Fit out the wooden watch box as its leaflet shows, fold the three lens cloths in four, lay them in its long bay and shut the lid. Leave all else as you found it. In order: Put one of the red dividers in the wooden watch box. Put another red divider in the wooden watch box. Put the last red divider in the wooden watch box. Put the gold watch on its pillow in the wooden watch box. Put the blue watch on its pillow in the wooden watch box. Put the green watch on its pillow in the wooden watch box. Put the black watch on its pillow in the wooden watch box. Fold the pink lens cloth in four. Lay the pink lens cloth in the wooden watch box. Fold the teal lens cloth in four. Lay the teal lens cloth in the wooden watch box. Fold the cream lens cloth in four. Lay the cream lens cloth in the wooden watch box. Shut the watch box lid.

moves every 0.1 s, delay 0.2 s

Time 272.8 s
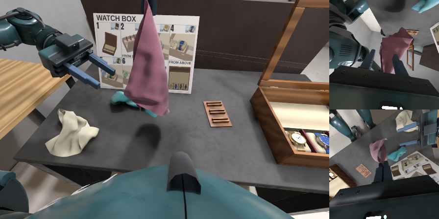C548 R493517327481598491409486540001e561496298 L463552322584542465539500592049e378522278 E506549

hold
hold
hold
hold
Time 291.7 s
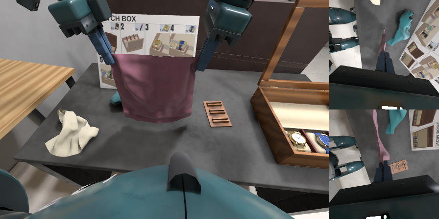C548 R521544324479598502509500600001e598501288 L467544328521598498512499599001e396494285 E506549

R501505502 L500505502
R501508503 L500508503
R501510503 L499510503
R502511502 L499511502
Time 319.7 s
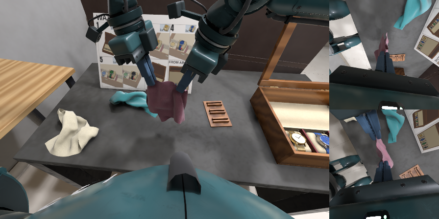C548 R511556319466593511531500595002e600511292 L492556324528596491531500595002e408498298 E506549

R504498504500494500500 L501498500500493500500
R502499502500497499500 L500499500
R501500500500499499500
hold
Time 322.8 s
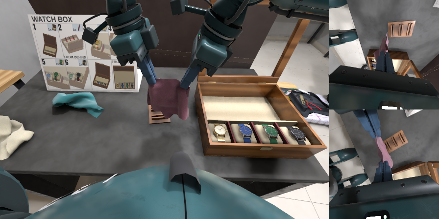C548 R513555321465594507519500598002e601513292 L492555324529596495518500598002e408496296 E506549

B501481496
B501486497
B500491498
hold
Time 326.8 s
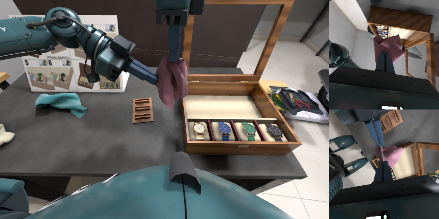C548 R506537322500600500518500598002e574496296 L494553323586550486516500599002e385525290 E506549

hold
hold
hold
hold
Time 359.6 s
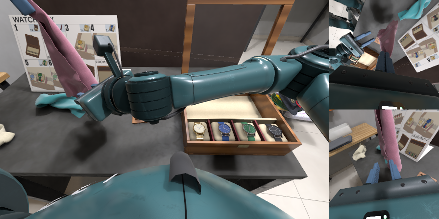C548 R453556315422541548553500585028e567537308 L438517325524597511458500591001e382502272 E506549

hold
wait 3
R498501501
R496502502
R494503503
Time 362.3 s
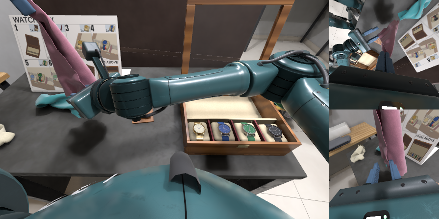C548 R445561319422541548553500585028e560540308 L438517325524597511458500591001e382502272 E506549

hold
hold
hold
hold
R499501502500500500496
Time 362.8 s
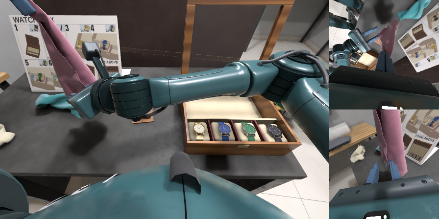C548 R445561320422541548553500585028e560540308 L438517325524597511458500591001e382502272 E506549

R498502504500500500484
R498502505
R500501504500500500484
R501501504
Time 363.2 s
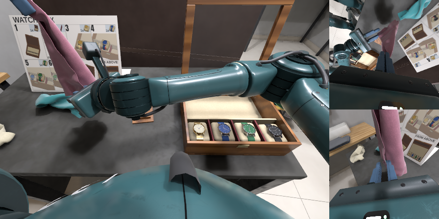C548 R444561321422541548553500585012e560540308 L438517325524597511458500591001e382502272 E506549

R502501504
hold
hold
hold
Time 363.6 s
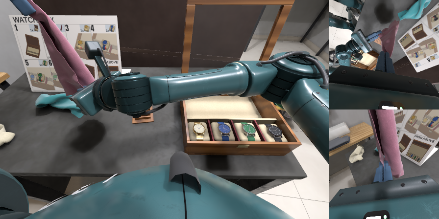C548 R445561322422541548553500585002e561540308 L438517325524597511458500591001e382502272 E506549

hold
hold
hold
hold
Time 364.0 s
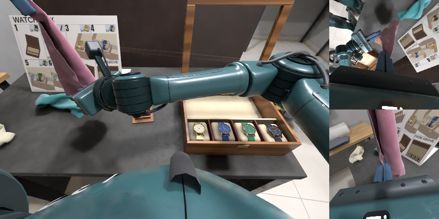C548 R445561322422541548553500585002e561540308 L438517325524597511458500591001e382502272 E506549

R502498501499498497500 L496501500500502500500
R505495501498496494500 L492502500500504501500
R508493501496494491500 L488504500500505501500
R510492500495492489500 L487504500500506500500
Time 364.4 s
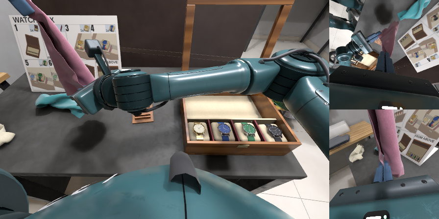C548 R445561322423543547551500586002e561539308 L437518325524597510460500592001e381502272 E506549

R511491500495491488500e507459495 L485504500500507500500
R511490500495491488500 L484504500500508501500
R511489501495492489500 L485505500500508501500
R511489500495492489500 L485505500500508501500
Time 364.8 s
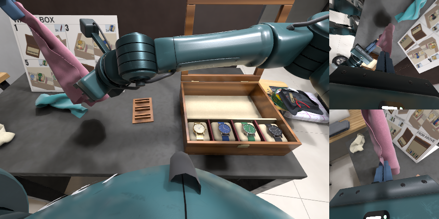C548 R450557323426558535541498591002e564524307 L431519325524597508469500595001e380505271 E506549

R511490500495491488500 L485505500500507501500
R510490500495491488500 L484506500500507501500
R507489500496492487500 L484509500500507501500
R504489500497493487500 L485510500500506501500
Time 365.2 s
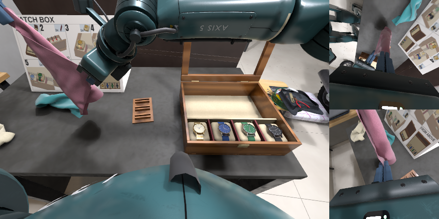C548 R454552323433571522529499596002e565515305 L425521325524597505480500598001e378508270 E506549

R503488501497493487500 L484512500500506501500
R503488501497493486500 L484513500500506501500
R502488501498493486500 L484513500500505501500
R502488501499493486500 L484513500500505501500
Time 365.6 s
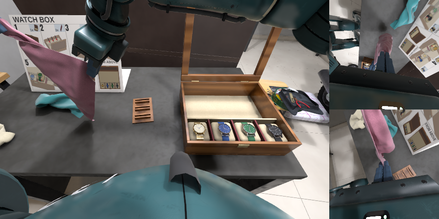C548 R456547323446584511519499598002e560511304 L418526325523597503489499599001e376512268 E506549

R503488502498494487500 L484514500500505501500
R503487502498494487500 L485513500500505501500
R502488502498494487500 L486512500500505501500
R502489501499495489500 L487511500500505501500
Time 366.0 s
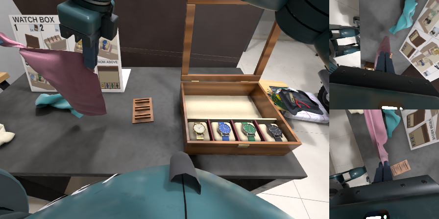C548 R457541324463593504509499600002e549506302 L411532325522598501497499600001e374516266 E506549

R502492501499496491500 L490509500500504501500
R502494501499497494500 L493506500
R501497500500498497500 L496503500500501501500
hold
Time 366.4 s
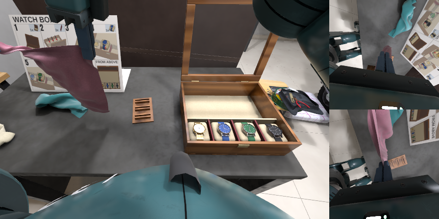C548 R458537324478598500501500600002e538503298 L406536325521598500503499600001e372520264 E506549

hold
hold
hold
hold
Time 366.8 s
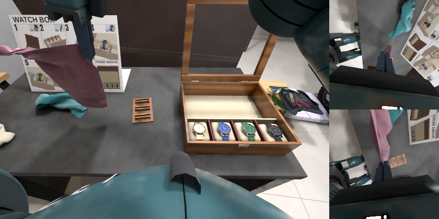C548 R458537324479598500500500600002e536502297 L406537325520598500503500600001e372520264 E506549

hold
hold
hold
hold
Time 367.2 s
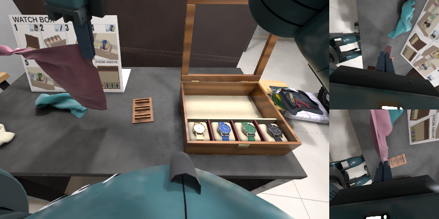C548 R458537324479598500500500600002e536502297 L406537325520598500503499600001e372520264 E506549

hold
hold
hold
hold
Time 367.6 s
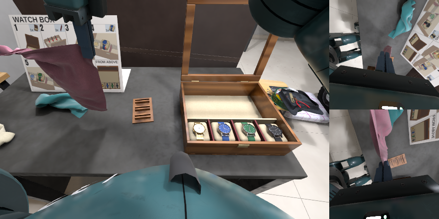C548 R458537324479598500500500600002e536502297 L406537325520598500503499600001e372520264 E506549

hold
hold
hold
hold
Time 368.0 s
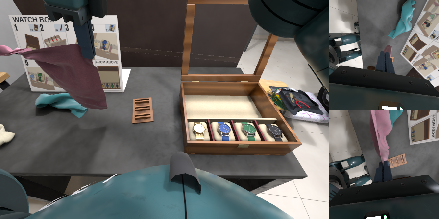C548 R458537324479598500500500600002e536502297 L406537325520598500503499600001e372520264 E506549

hold
hold
hold
hold
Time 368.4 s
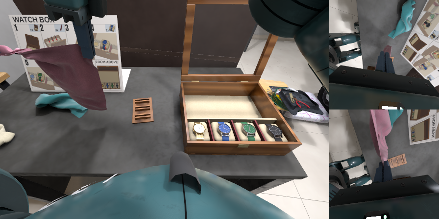C548 R458537324479598500500500600002e536502297 L406537325520598500503499600001e372520264 E506549

R502498500500501500500 L505503500500500496500
R504495500500502499500 L510506499500500492500
R506491499499503499500 L515509499499500489500
R507490499499504499500 L518511499499499486500
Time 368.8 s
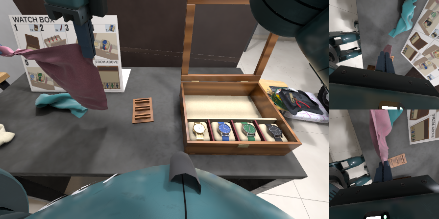C548 R459536324479598501501500600002e537502297 L407537325524597500503499600001e372520264 E506549

R508489499500504499500 L520512499499499485500
R508489499500504499500 L520513498500499484500
R508489499500504499500 L520512498500499484500
R508490499500504499500 L520511499499499485500
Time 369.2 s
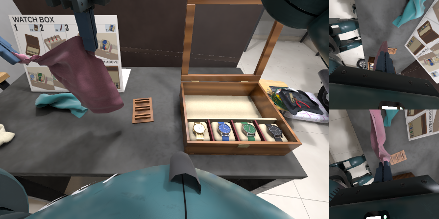C548 R462532324481598501507500600002e538500296 L415542324543590499502500600001e371525261 E506549

R507490499500504499500 L520511499499499486500
R506490499500503499500 L519512499500499486500
R505491499 L518512499500500487500
R504492499500501499500 L518512499500500488500
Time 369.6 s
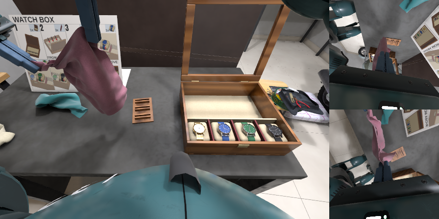C548 R465527324482598502513500599002e540497295 L423547324561579500500500600001e369529257 E506549

R503492499 L519512499500499489500
R502492499 L519512498500499489500
R503493499 L518512499500499490500
R503493500 L518512499500499490500
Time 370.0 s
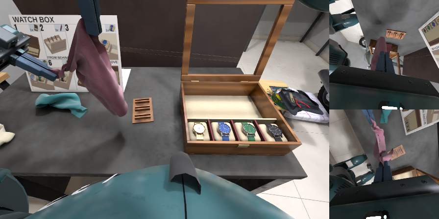C548 R466524323483599503514500599002e540495294 L432552323574567501499500600001e368533254 E506549

R503492500 L518512499500499490500
R502492499 L517512499500499490500
R502493499 L516511499500499490500
R502494499 L514509499500499491515
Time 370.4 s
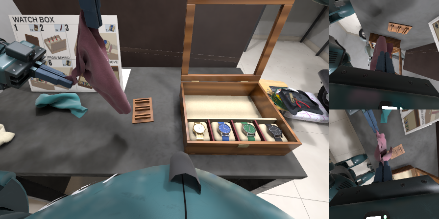C548 R468520323483599502514500599002e540494294 L440558323584555502498500600001e368535252 E506549

R502495500 L510507500500500494512
R501497500 L506505500500500496521
R500499500 L502503500
R500499500 L498501500500500499519
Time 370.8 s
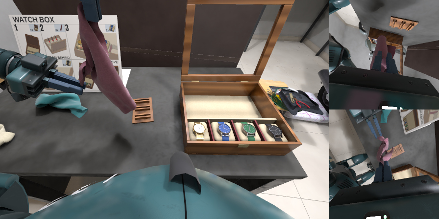C548 R468518323483599503514500599002e540493293 L445561323589545503497500600013e368536252 E506549

L494500500
L490501500
L487501500
L485501500
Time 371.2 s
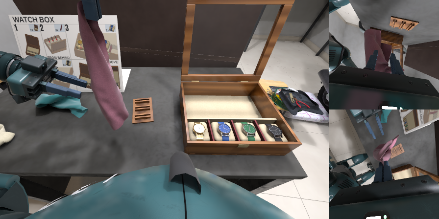C548 R469518323483599502514500599002e540493293 L443562323590544503497500600034e368536252 E506549

L484501501
R500499500 L486500500
L489500500
L492500500
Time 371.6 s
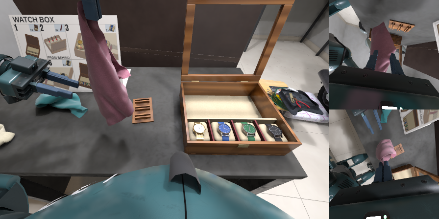C548 R469518323483599503514500599002e540493293 L437562323590544503497500600034e368537250 E506549

hold
hold
hold
hold
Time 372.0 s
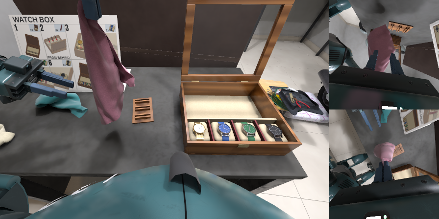C548 R469517323483599503514500599002e540492293 L434562323590544503497500600034e367537249 E506549

hold
hold
hold
hold
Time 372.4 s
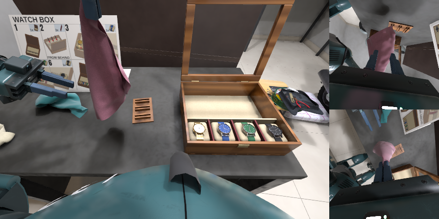C548 R469517323483599503514500599002e540492293 L434562323590544503497500600034e367537249 E506549

hold
hold
hold
hold
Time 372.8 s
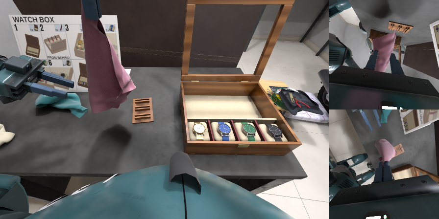C548 R468517323483599503514500599002e540492293 L434562323590544503497500600034e367537249 E506549

hold
hold
hold
hold
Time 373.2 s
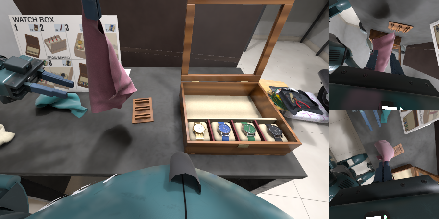C548 R468517323483599503514500599002e540492293 L434562323590544503497500600034e367537249 E506549

hold
hold
hold
hold
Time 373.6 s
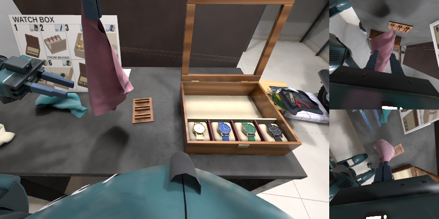C548 R469517323483599503514500599002e540492293 L434562323590544503497500600034e367537249 E506549

hold
hold
hold
hold
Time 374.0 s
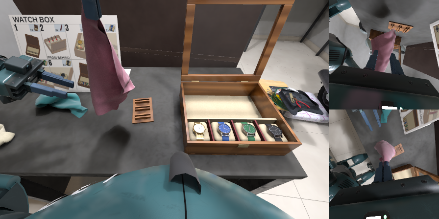C548 R469517323483599503514500599002e540492293 L434562323590544503497500600034e367537249 E506549

hold
hold
hold
hold
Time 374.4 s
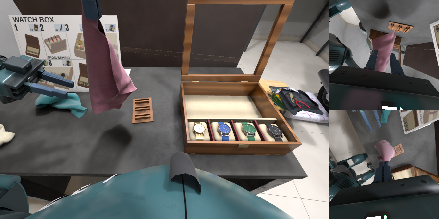C548 R469517323483599503514500599002e540492293 L434562323590544503497500600034e367537249 E506549

hold
hold
hold
hold
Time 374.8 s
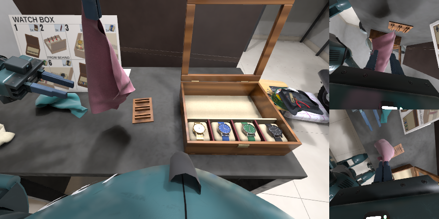C548 R469517323483599503514500599002e540492293 L434562323590544503497500600034e367537249 E506549

hold
hold
hold
hold
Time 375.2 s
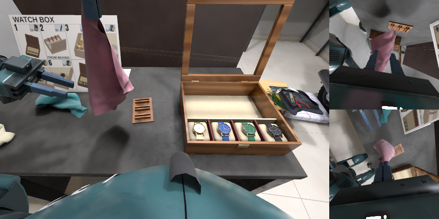C548 R469517323483599503514500599002e540492293 L434562323590544503497500600034e367537249 E506549

hold
hold
hold
hold
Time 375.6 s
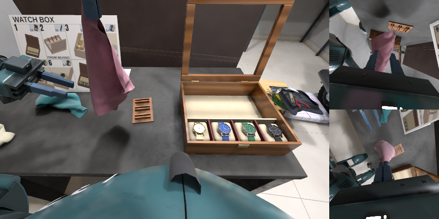C548 R469517323483599503514500599002e540492293 L434562323590544503497500600034e367537249 E506549

hold
hold
hold
hold
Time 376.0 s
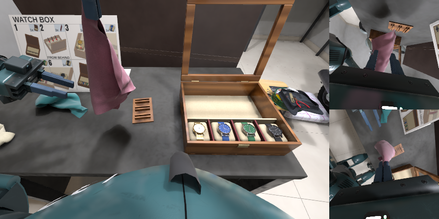C548 R469517323483599503514500599002e540492293 L434562323590544503497500600034e367537249 E506549

hold
hold
hold
hold
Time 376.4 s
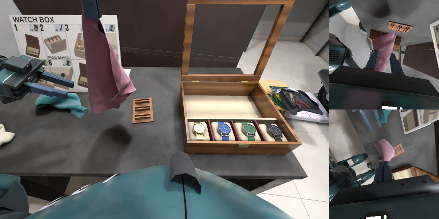C548 R469517323483599503514500599002e540492293 L434562323590544503497500600034e367537249 E506549

hold
hold
hold
hold
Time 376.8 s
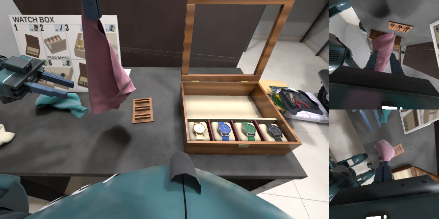C548 R469517323483599503514500599002e540492293 L434562323590544503497500600034e367537249 E506549

hold
hold
hold
hold
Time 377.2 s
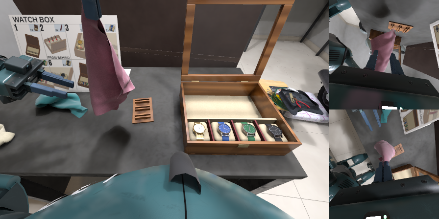C548 R469517323483599503514500599002e540492293 L434562323590544503497500600034e367537249 E506549

hold
R500500500501496501500
R500500500502492502500
R500500500503487503500
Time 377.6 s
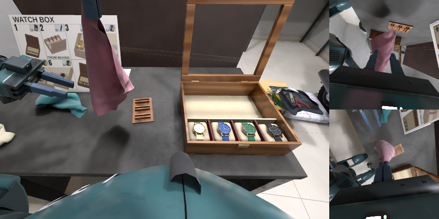C548 R468517323483599503514500599002e540492293 L434562323590544503497500600034e367537249 E506549

R500501500504484504500
R500501501504483504500
R500500501505483504500
R500500500505483504500
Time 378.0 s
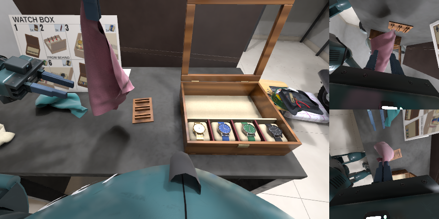C548 R468518323478597504494495600002e543493294 L434562323590544503497500600034e367537249 E506549

R500500499504482504500
R500500500504482504500
R500501500505483504500
R500501500505483504500
